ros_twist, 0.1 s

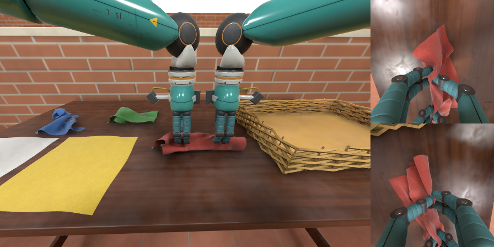R 487 -96 57, -2 0 -100, -100 5 2, 0, tips 0 -6 143, 12 7 145, -12 7 145. L 486 6 57, -2 -1 -100, 100 -5 -2, 0, tips 0 7 143, 12 -7 145, -12 -7 145. Base. Head 0 29. Camera 199 0 259, 88 0 -48, 0 -100 0

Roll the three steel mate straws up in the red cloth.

right_twist: {linear: {x: 0.000, y: 0.001, z: -0.034}, angular: {x: 0.00, y: 0.00, z: 0.00}}
right_gripper: {position: 0.000}
right_thumb: {thumb_x: 0.000, thumb_y: 0.000, thumb_z: 0.000}
right_index: {index_x: 0.000, index_y: 0.000, index_z: 0.000}
right_middle: {middle_x: 0.000, middle_y: 0.000, middle_z: 0.000}
left_twist: {linear: {x: 0.000, y: 0.009, z: -0.035}, angular: {x: 0.00, y: 0.00, z: 0.00}}
left_gripper: {position: 0.000}
left_thumb: {thumb_x: 0.000, thumb_y: 0.000, thumb_z: 0.000}
left_index: {index_x: 0.000, index_y: 0.000, index_z: 0.000}
left_middle: {middle_x: 0.000, middle_y: 0.000, middle_z: 0.000}
cmd_vel: {linear: {x: 0.000, y: 0.000}, angular: {z: 0.00}}
head: {pan: 0.00, tilt: 0.00}
